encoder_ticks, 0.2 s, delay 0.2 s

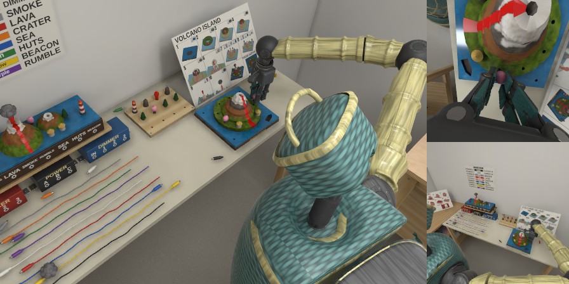R joints 122 59 50 106 102 74 -51, 710 -386 87, 0 0 -100, 100 0 0, 17. Torso joints 580. Base. Camera -184 469 1204, 52 -39 -76, -53 -85 6
3435,2722,2614,3254,3212,2893,1472,17,580,0,0,2048

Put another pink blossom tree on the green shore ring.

3428,2723,2609,3258,3200,2880,1477,15,580,0,0,2048
